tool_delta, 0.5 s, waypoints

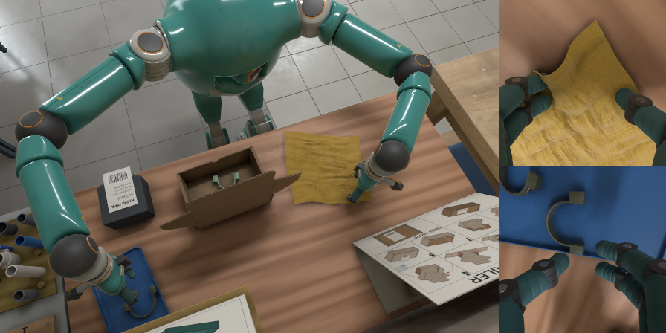R -274 767 -7, 9 97 -21, -60 22 77, 24, tips 0 -21 146, 12 20 147, -12 20 147. L 324 849 263, 0 100 1, -52 1 -86, 60, tips 0 39 145, 12 -38 146, -12 -38 146. Base. Camera 1646, 1 93 36, 100 -1 0

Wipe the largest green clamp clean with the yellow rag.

R515458541501501508499t500500500i500500500m500500500 L502499512499499499502t500500501i500499501m500497502 B500500500
